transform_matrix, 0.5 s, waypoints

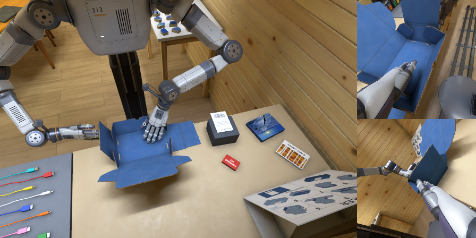R 260 -204 889, -72 69 -10, 69 70 -19, 29, tips 55 104 74, 27 144 97, 4 153 102, -17 142 102, -40 123 85. L 316 83 828, -39 1 -92, -72 61 32, 29, tips 55 -104 74, 26 -143 97, 5 -154 102, -17 -145 97, -40 -123 85. Base. Camera 919 12 1646, -58 18 -80, 28 96 2
right matrix: 0.063 0.693 -0.718 0.260 0.201 0.696 0.690 -0.204 0.978 -0.188 -0.095 0.889; gripper: 0.029; thumb: 0.055 0.104 0.074; index: 0.027 0.144 0.097; middle: 0.004 0.153 0.102; ring: -0.017 0.142 0.102; little: -0.040 0.123 0.085
left matrix: -0.567 -0.724 -0.393 0.316 -0.790 0.612 0.013 0.083 0.231 0.318 -0.920 0.828; gripper: 0.029; thumb: 0.055 -0.104 0.074; index: 0.026 -0.143 0.097; middle: 0.005 -0.154 0.102; ring: -0.017 -0.145 0.097; little: -0.040 -0.123 0.085
base: 0.000 0.000 0.000

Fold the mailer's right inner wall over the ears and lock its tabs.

right matrix: 0.063 0.694 -0.717 0.246 0.199 0.695 0.690 -0.282 0.978 -0.186 -0.095 0.881; gripper: 0.030; middle: 0.005 0.153 0.102; ring: -0.018 0.144 0.098
left matrix: -0.559 -0.711 -0.426 0.313 -0.796 0.605 0.034 0.085 0.234 0.358 -0.904 0.825; gripper: 0.026; index: 0.027 -0.144 0.096; middle: 0.002 -0.148 0.108
base: 0.000 -0.001 0.000
